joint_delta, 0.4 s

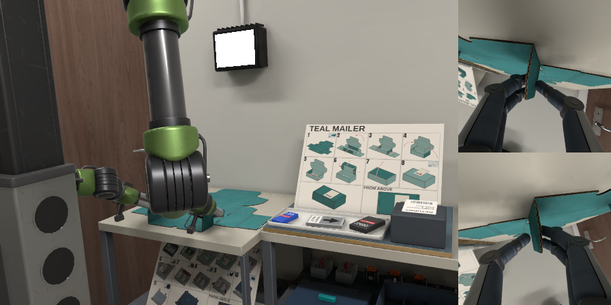R joints -44 -23 104 -61 -69 -16, 435 -70 47, 80 29 -52, -25 96 16, 13, tips 0 -15 146, 12 15 147, -12 15 147. L joints -25 -30 108 -61 -51 -23, 435 148 47, 80 -29 -52, 25 96 -16, 1, tips 0 9 146, 12 -10 147, -12 -9 147. Torso joints 744. Base. Camera -515 -710 418, 85 50 -16, 50 -87 -6

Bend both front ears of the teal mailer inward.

R500500500500500500487t500508500i500492500m500492500 L500500500500500500499t500478487i500517492m500516492 B500500500
